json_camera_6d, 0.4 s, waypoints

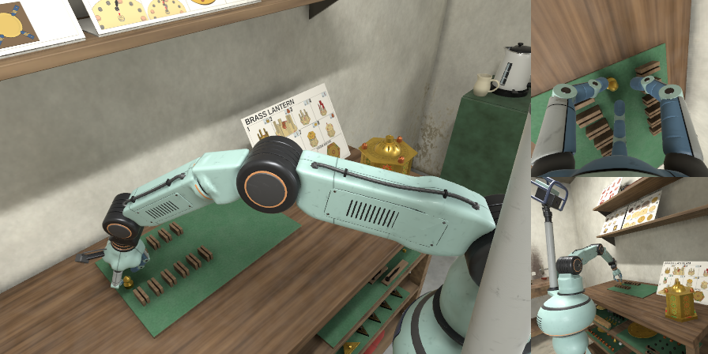R -364 240 940, -30 63 71, 7 -73 68, 37, tips 0 -27 146, 23 13 147, -23 13 146. Base. Camera 1587, -5 -82 -57
{"arm": {"position": [-0.364, 0.240, 0.940], "rotation": [-0.952, -0.251, -0.178, 0.067, -0.733, 0.676], "gripper": 0.037, "thumb": [0.000, -0.027, 0.146], "index": [0.023, 0.013, 0.147], "middle": [-0.023, 0.013, 0.146]}, "base": [0.000, 0.000, 0.000]}

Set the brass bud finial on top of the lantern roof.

{"arm": {"position": [-0.361, 0.257, 0.953], "rotation": [-0.953, -0.253, -0.168, 0.075, -0.731, 0.678], "gripper": 0.035, "thumb": [0.000, -0.025, 0.146], "index": [0.021, 0.012, 0.147], "middle": [-0.021, 0.012, 0.146]}, "base": [0.000, 0.000, 0.000]}
